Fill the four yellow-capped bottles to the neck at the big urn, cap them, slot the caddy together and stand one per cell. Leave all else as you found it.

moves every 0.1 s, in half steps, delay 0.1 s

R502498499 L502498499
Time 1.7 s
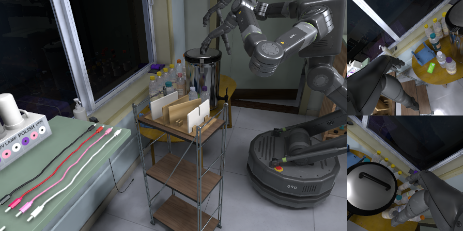C530 R562574656500600500407500535096t515488623i521606624m504606625r487607622l472604602e644563685 L549583541500600500593500464096t515512623i521394624m504394625r487393622l472396602e579567461

hold
Ri501500500r500489501l500498501
Ri502500500m501500500r500458494l502476507
Ri502500500m502500500r502437467l506446496
Rm502500500r503450448l507440468
R503498501l505463455
Rl501489465
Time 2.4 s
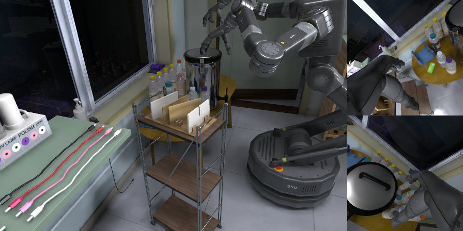C530 R562574656500600500407500535096t515488623i523605624m506606625r489542590l477549597e644563685 L549583541500600500593500464096t515512623i521394624m504394625r487393622l472396602e579567461

Rl500500486
Rr500501495l500501494
B501496502
Rr500500498 B502487507
Rr500500499 B504475514
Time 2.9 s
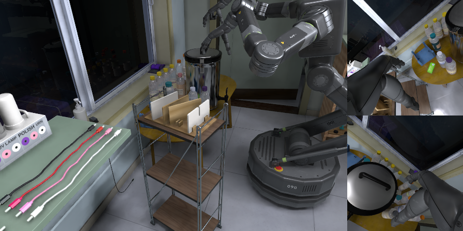C530 R562574656500600500406500535096t515488623i523606624m506606625r490540568l478539561e644563685 L549583541500600500593500464096t515512623i521394624m504394625r487393622l472396602e580567461

B507463520
B510451526
B511443531
B512438534
B513437534
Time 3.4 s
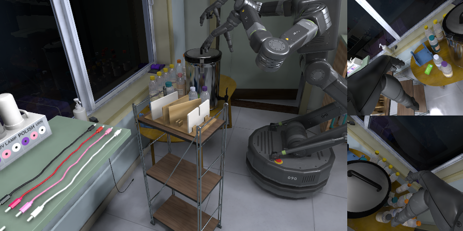C530 R557574668500600500404500528096t515488623i523606624m506606625r490540566l479539560e637563703 L554583553500600500596500472096t515512623i521394624m504394625r487393622l472396602e590568475

B513437534
B511441532
B510446530
B509456525
B507466519
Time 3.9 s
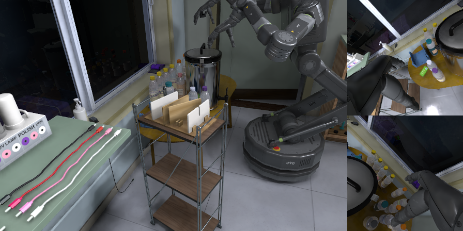C530 R550574684500600500401500517096t515488623i523606624m506606625r490540566l479539560e624563730 L560583569500600500599500483096t515512623i521394624m504394625r487393622l472396602e606567498

B504478512
B501490505
hold
hold
hold
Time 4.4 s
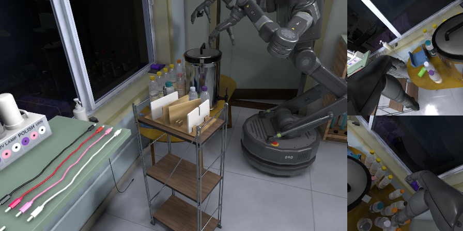C530 R546574691500600500401500512096t515488623i523606624m506606625r490540566l479539560e619562738 L562583577500600500599500488096t515512623i521394624m504394625r487393622l472396602e611567505

L500498504
hold
hold
hold
hold
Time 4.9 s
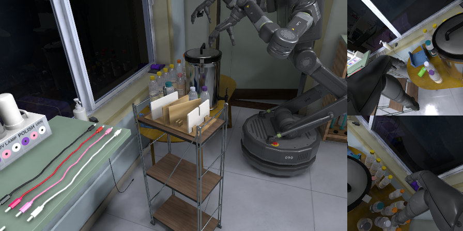C530 R546574691500600500401500512096t515488623i523606624m506606625r490540566l479539560e619563738 L562583576500600500599500488096t515512623i521394624m504394625r487393622l472396602e610567505

R502502499 L502502499
R500518500e499504507 L500516500e492530506
R498538501499500498500e496518514 L500536500499500498500e485558510
R498556501e493534517 L499554503e481578510
R498562501e492542515 L498562501e483580507
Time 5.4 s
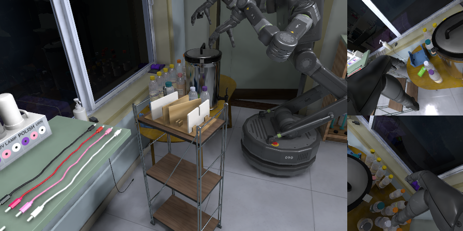C530 R546578691501600500401501512096t515488623i523606624m506606625r490540566l479539560e619564740 L562587576501600500599499488096t515512623i521394624m504394625r487393622l472396602e609573506

R501556502500500500500e490546515 L501556502500500500500e482574505
R503548501e486548512 L503548501e480570506
R503540501e485548510 L503542501e478564505
R504542498e485548510 L502542499e478566505
R504540500e485548510 L504540500e474564507
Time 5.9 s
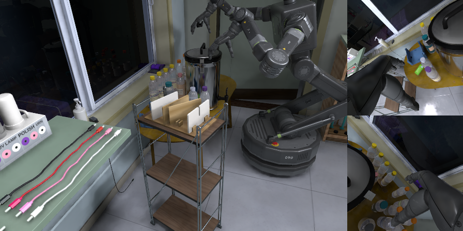C530 R545592691501600500401501512096t515488623i523606624m506606625r490540566l479539560e617575743 L561600576501600500599499488096t515512623i521394624m504394625r487393622l472396602e605590508

R504528500501500502500e482542509 L504528500e469558510
R505506502e483526507 L504510500501500502500e469540510
R506492499 L504496500e481520508
hold
hold
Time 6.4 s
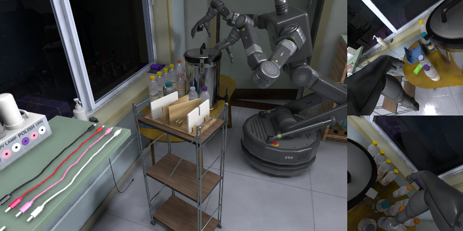C530 R546598691500600500401500512096t515488623i523606624m506606625r490540566l479539560e613583745 L561607576501600500599499488096t515512623i521394624m504394625r487393622l472396602e599602509

hold
hold
hold
L501502502
L501504506503502501500
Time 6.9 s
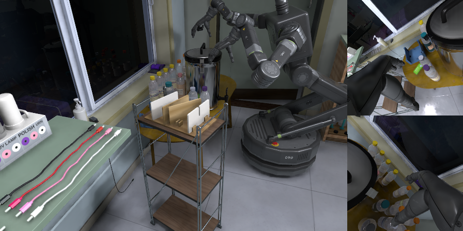C530 R546597691501600500401501512096t515488623i523606624m506606625r490540566l479539560e613583745 L562606576501600500599500488096t515512623i521394624m504394625r487393622l472396602e599602509

L501508511506502499500
L499512516512504498500
L498518522516504496500
L497522524520504496500
L497526529522504495500
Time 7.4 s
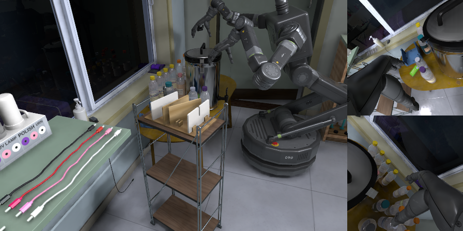C530 R546597691501600500401501512096t515488623i523606624m506606625r490540566l479539560e613583745 L561609580502600507599499486096t515512623i521394624m504394625r487393622l472396602e601604509

L497528533527504495500
L496530536530504493500
L497532538533502494500
L497532538537502494500
L498532535539500493500
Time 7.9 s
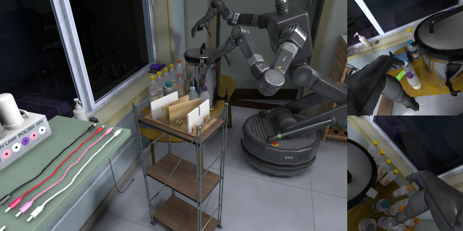C530 R546597691501600500401501512096t515488623i523606624m506606625r490540566l479539560e613583745 L560616588508595529598497482096t515512623i521394624m504394625r487393622l472396602e606612509

L498532530542498494500
L497532529542494494500e555538493
L496530522545490494500e562534492
L497528515545488494500e566532492
L497528506545486494500e571530494
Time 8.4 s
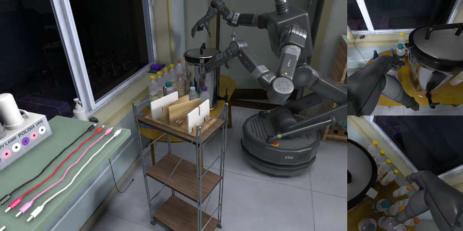C530 R546597691501600500401501512096t515488623i523606624m506606625r490540566l479539560e613583745 L560623597512579560599497484096t515512623i521394624m504394625r487393622l472396602e619622507

L495528498546482496500e573526493
L494528489546478496500e578520493
L498528479544476497500e580514494
L498526467540474499500e583508494
L500528457537472501500e583502494
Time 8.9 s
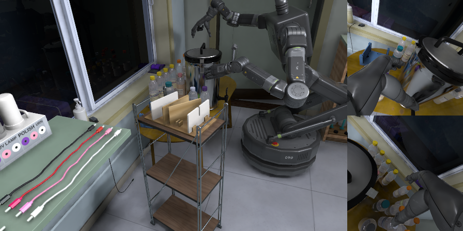C530 R546597691501600500401501512096t515488623i523606624m506606625r490540566l479539560e613583745 L558629597504551586600496498096t515512623i521394624m504394625r487393622l472396602e637627505

L502530449534470500500e580496494
L506528443532470501500e578488493
L511528435529468503500e576482494
L516526428525468505500e574476495
L521524425522468507500
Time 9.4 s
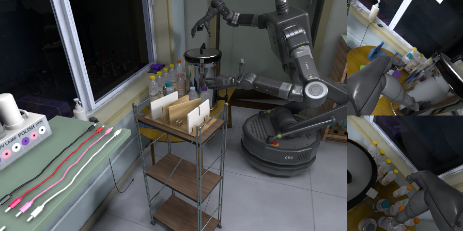C530 R546597691501600500401501512096t515488623i523606624m506606625r490540566l479539560e613583745 L557635585480525595597494522096t515512623i521394624m504394625r487393622l472396602e657625503

L524522422517470507500
L529518421514470506500
L531514422513472507500
L533512426511472508500
L535508429507476510500
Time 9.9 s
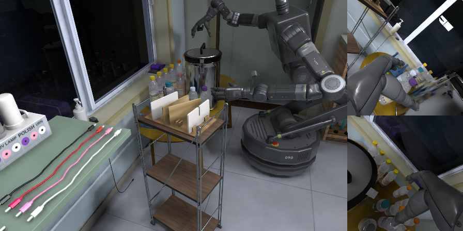C530 R546597691501600500401501512096t515488623i523606624m506606625r490540566l479539560e613583745 L562640565456510589589494545096t515512623i521394624m504394625r487393622l472396602e673617501

L536504436505478509500
L535500443504482507500e533466498
L534500448504482507500e530468497
L530498455501486506500e520468496
L527498461501488506500e514474497
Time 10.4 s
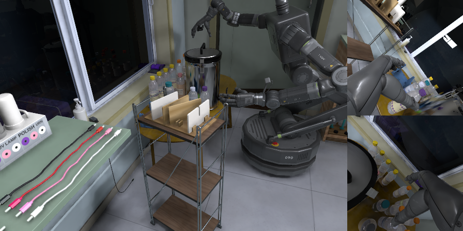C530 R546597691501600500401501512096t515488623i523606624m506606625r490540566l479539560e613583745 L569641551441503581581497559096t515512623i521394624m504394625r487393622l472396602e682608500

L523496470500490504500e512478498
L519496476500492504500
L512494485
L509496491501498502500
hold
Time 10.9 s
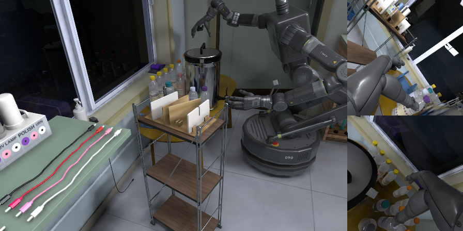C530 R546597691501600500401501512096t515488623i523606624m506606625r490540566l479539560e613583745 L574641542434501575575500566096t515512623i521394624m504394625r487393622l472396602e685603500

hold
hold
hold
hold
hold
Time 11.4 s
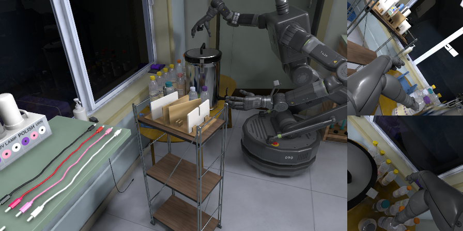C530 R546597691501600500401501512096t515488623i523606624m506606625r490540566l479539560e613583745 L574641541434500575575500566096t515512623i521394624m504394625r487393622l472396602e686603500

L503496501
hold
hold
hold
hold
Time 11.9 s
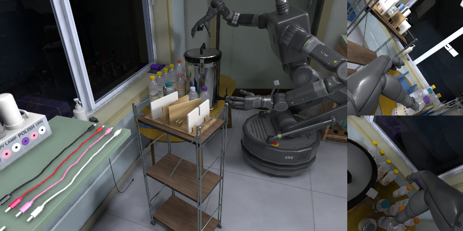C530 R546597691501600500401501512096t515488623i523606624m506606625r490540566l479539560e613583745 L575641541434500575575500566096t515512623i521394624m504394625r487393622l472396602e686603500

R503500496497498499500
R503504489493496499500
R506508481487494498500
R508510473482494496500e504506503
R508512464477492492500e504506503
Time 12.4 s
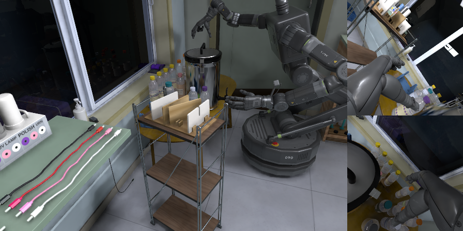C530 R546598689501600497401501510096t515488623i523606624m506606625r490540566l479539560e613584745 L575641541434500575575500566096t515512623i521394624m504394625r487393622l472396602e686603500

R511514456472490490500e506508503
R516514449465490489500e506512503
R521510441459490488500e510516506
R523506436453490484500e509518504
R524496431446492483500e513518507
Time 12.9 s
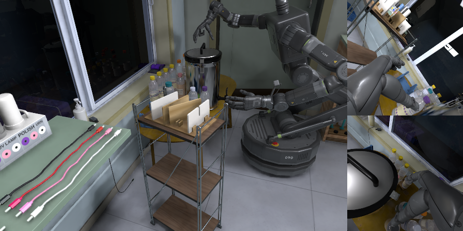C530 R549601678509596475400510502096t515488623i523606624m506606625r490540566l479539560e614586746 L575641541434500575575500566096t515512623i521394624m504394625r487393622l472396602e686603500

R526490430440494480500e513520507
R526478430436496477500e513520507
R523464433430498474500e512522505
R520450440425504470500e514524506
R512438451419508466500e517524507
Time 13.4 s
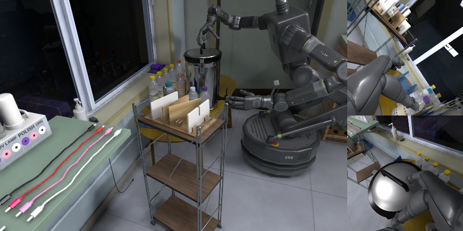C530 R555598659525572435403523488096t515488623i523606624m506606625r490540566l479539560e617591747 L574641541434500575575500566096t515512623i521394624m504394625r487393622l472396602e686603500

R503426462416514461500e519524506
R487420480413520456500e519526506
R465426494409526444500e513532500
R440448498406532430500e503540489 L501498502
R418480496404534413500e492552477
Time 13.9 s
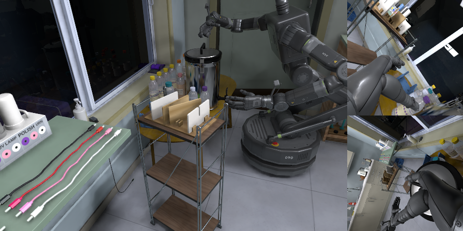C530 R554578648526495403413542475096t515488623i523606624m506607625r490540566l479539560e621597748 L575641541434500575575500566096t515512623i521394624m504394625r487393622l472396602e686603500

R410510496403532402500
R412516506406530405500
R428500518411530418500
R446482531420532434500
R457484539425532440500e491512487
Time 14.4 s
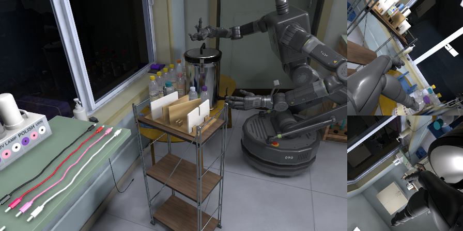C530 R531574650470427438446566449096t515488623i523606624m506607625r490540566l479539560e618608741 L574641541434500575575500566096t515512623i521394624m504394625r487393622l472396602e686603500

R462502543430532440500e491512487
R467530540436532434500e490514485
R477548542436532430500e491510487
R490544546427528426500e493508490
R506518554411524430500e497504495
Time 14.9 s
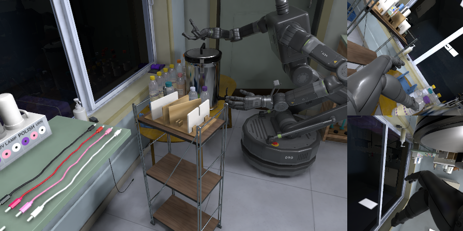C530 R520578662422437496461553425096t515488623i523606624m506606625r490540566l479539560e616611738 L574641541434500575575500566096t515512623i521394624m504394625r487393622l472396602e686603500

R518492556400520440500e499500498
R528480553398518448500e501500502
R535482545400518453500e501500502
R542486537404518456500e501500502
R547488529409518460500e503500501
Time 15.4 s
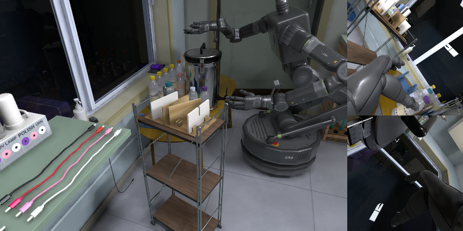C530 R523581675407491536464508407096t515488623i523606624m506606625r490540566l479539560e616612738 L575641541434500575575500566096t515512623i521394624m504394625r487393622l472396602e686603500

R545498526416518461500e504500503
R541510526421520458500e504496507
R531532529429522452500e504488512
R524550533438526447500e506480515
R521562539445532443500e508476519
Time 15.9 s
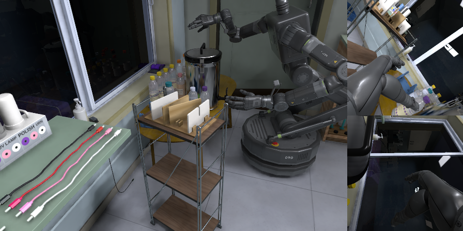C530 R534585682423555533441459430096t515488623i523606624m506606625r490540566l479539560e617611739 L575641541434500575575500566096t515512623i521394624m504394625r487393622l472396602e686603500

R520562542452534444500e508472519
R522558542458536446500e508472519
R526550541463536452500e507474517
R528538535469536458500e507478514
R529532530473532462500e507480512
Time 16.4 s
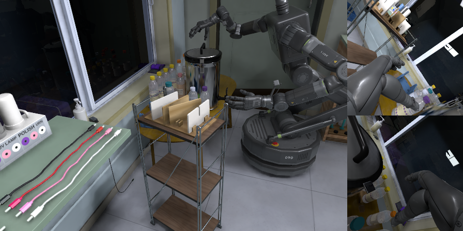C530 R541601691464592518410472467096t515488623i523606624m506606625r490540566l479539560e619605744 L575641541434500575575500566096t515512623i521394624m504394625r487393622l472396602e686603500

R527522526476530467500e508480511
R526520523481526472500e507486510
R520512521485524476500e505488509
R517510516488518481500e503490505
R515506512491514487500e503494505
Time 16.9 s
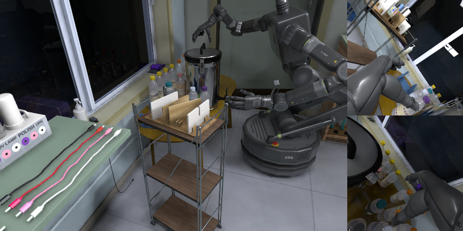C530 R548608696493600504400493494096t515488623i523606624m506606625r490540566l479539560e621601747 L575641541434500575575500566096t515512623i521394624m504394625r487393622l472396602e686603500

R511502508495508491500e502496504
R507500505498504496500
hold
hold
R500498500500500500500
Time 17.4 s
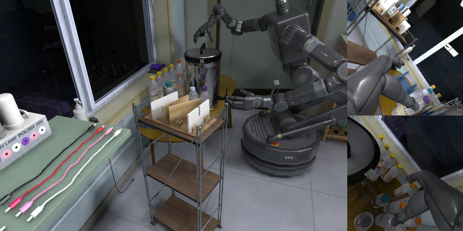C530 R550609698500600500400500501096t515488623i523606624m506606625r490540566l479539560e622600748 L575641541434500575575500566096t515512623i521394624m504394625r487393622l472396602e686603500

hold
R497500499t500503501i500494501m500497500 L504502503t500498501i500502501m500502500r500503500l500502501
R481508499t500508501i500489501m500491500 L513516516t500494502i500503501
R457522496t500512501i500486501m500488500 L526534532t500499500i500502500m500502500r500502500l500501500
R432536495t500511500i501488500m500488500 L539552547
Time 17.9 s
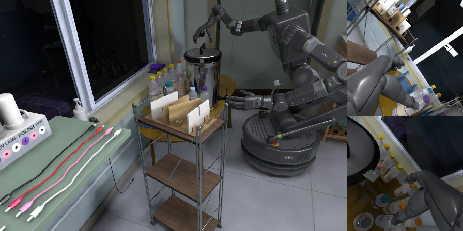C530 R550609698500600500400500501096t515489624i523601625m506605625r490540566l479539560e621600747 L575641542434500575575500566096t515511623i521395625m504395625r488395622l472397603e686603500

R415544493t500511500i501489500m500488500 L546564557t500501500i500499500l500501501
R405548492t500512500i500489500m500488500 L550572564
R402550491t500514500i500489500m500488500 L553576567
R400552492t500511500i500495500m500490500 L555580570500500500500l500499500
R400550492t500503500i500497500m500495500 L555578570
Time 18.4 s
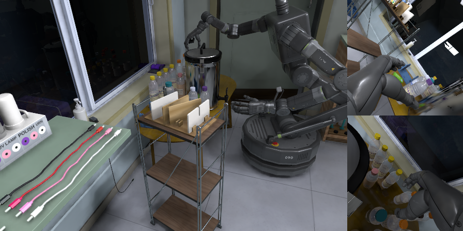C530 R529620696501600500400501501055t515511624i524580626m506583625r490540566l479539560e611604738 L586658556434500575575500566096t515509624i521396625m504396625r488396622l472398604e690614508

R398550491t500503500m500497500 L555578570
R398552491i500497500 L556578568
R402550491t500511499i499493499m500494499r500501498l500500498 L554578568
R407546491t500502500i500499500m500499500r500501500l501500500e448482428 L555578570
R419540493t500498500i500502500m500501500 L554578568
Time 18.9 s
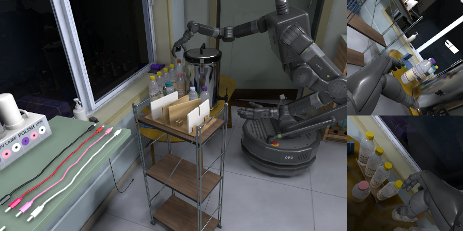C530 R504633694501600500400501501041t515519624i524574625m506575625r490540566l478539559e598605723 L600677572433500574574500567096t515510624i521396625m504396625r488396622l472399604e694627521

R436530495r500500501l500500501 L556578568
R462518497 L554580568
L554578568
L552576568
L552572563
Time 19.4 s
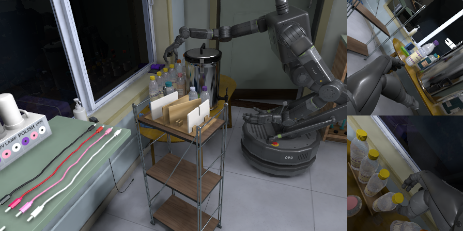C530 R491640693501600500400501501044t515517624i524576625m506576625r490541566l479539560e591601711 L613697589433500575575500567096t515510624i521396625m504396625r488396622l472399604e694639537

L542562554
L534548543
L520528525
hold
hold
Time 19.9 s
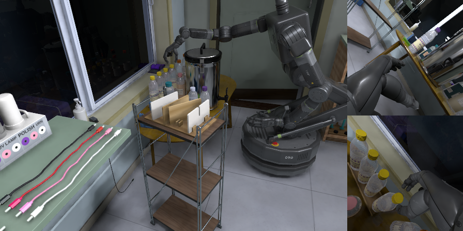C530 R491640693500600500400500501044t515517624i524576625m506576625r490541566l478539560e591602711 L622711601433500575575500567096t515510624i521396625m504396625r488396622l472399604e690647551

hold
hold
hold
R502496499 L501500497
R502494499
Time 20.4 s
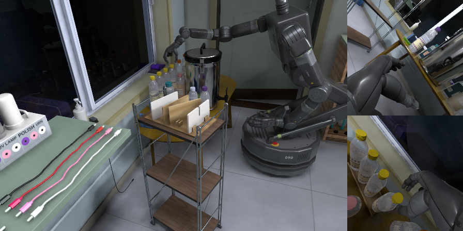C530 R491640693500600500400500501044t515517624i524576625m506576625r490541566l478539560e591602711 L622711601434500575575500566096t515510624i521396625m504396625r488396622l472399604e690647551

hold
hold
hold
R500508500
R500520500
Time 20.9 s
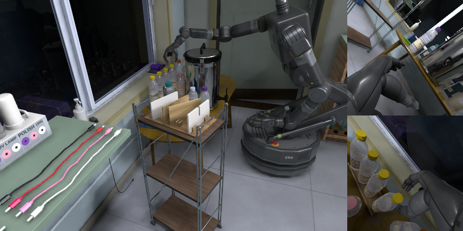C530 R491640693500600500400500501044t515517624i524576625m506576625r490541566l478539560e591601711 L622711601434500575575500566096t515510624i521396625m504396625r488396622l472399604e690647551

R502530499
R502528499
R502524499
R502520499
R502512499
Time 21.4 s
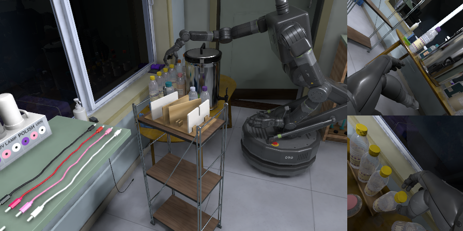C530 R491646693500600500400500501044t515517624i524576625m506576625r490541566l478539560e591604710 L622711601434500575575500566096t515510624i521396625m504396625r488396622l472399604e690647551

hold
hold
hold
Rt500506500i500494500m500495500
Rt500512500i500489500m500489500
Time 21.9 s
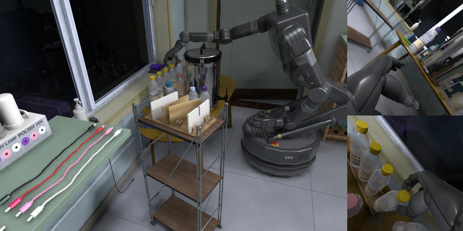C530 R491648693500600500400500501044t515517624i524576625m506576625r490541566l478539560e592605710 L622711601434500575575500566096t515510624i521396625m504396625r488396622l472399604e690647551

Rt500512500i500488500m500488500
Rt500511500i500488500m500488500
Rt500504499i500497499m500498499
Rt502518494i499493497m500494496r500500498l500500498
Rt504531488i498488495m500489494r500500497l501500497
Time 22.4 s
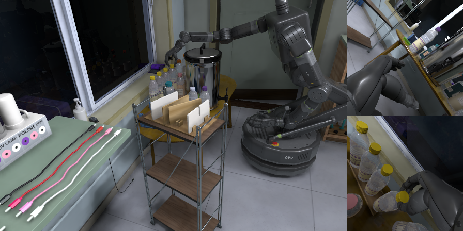C530 R491648693500600500400500501025t515525625i524564626m506565626r490541566l478539560e592605710 L623711601434500575575500566096t515510624i521396625m504396625r488396622l472399604e690647551

Rt504533486i497485494m499486493
R502488499t504532487i497482494m499483493r500500497l501501497
R502472499r500500497
R507454501500498500500l500500498
R514440501500494500500r500500497l500500498
